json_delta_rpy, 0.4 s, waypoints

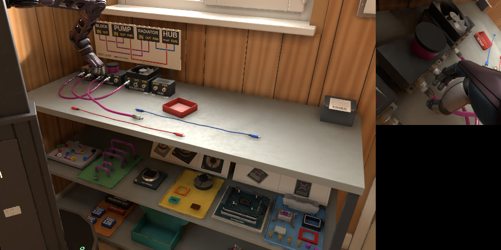R 416 -415 55, 14 14 -98, -65 -74 -20, 25, tips 13 21 104, 20 58 105, 5 58 106, -8 33 55, -18 33 50. Base. Camera -1105 -161 592, 79 -39 -48, -44 -90 2

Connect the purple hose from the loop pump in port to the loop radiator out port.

{"arm": {"position": {"x": -20.9, "y": 20.1, "z": 48.5}, "grip": 0.37, "thumb": {"thumb_x": 0.0, "thumb_y": -2.0, "thumb_z": 0.0}, "index": {"index_x": 0.0, "index_y": 2.7, "index_z": 0.0}, "middle": {"middle_x": 0.0, "middle_y": 2.2, "middle_z": -0.6}, "ring": {"ring_x": -0.1, "ring_y": 0.7, "ring_z": -0.4}, "little": {"little_x": 0.2, "little_y": 0.1, "little_z": 0.0}}}
